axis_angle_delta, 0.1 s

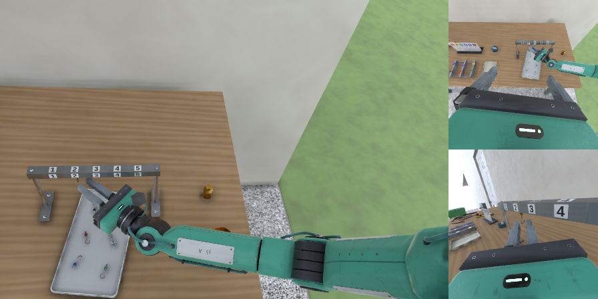R 753 -242 122, 100 -2 10, -3 -100 1, 14. L 565 87 459, 49 -60 -63, -83 -54 -14, 110. Camera 327 65 902, 21 -61 -77, -85 -50 16

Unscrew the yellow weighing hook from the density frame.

right position: 0.3 -0.8 -0.2; rotation: 0.00 0.04 1.00 13.5
left position: 0.1 0.1 0.0
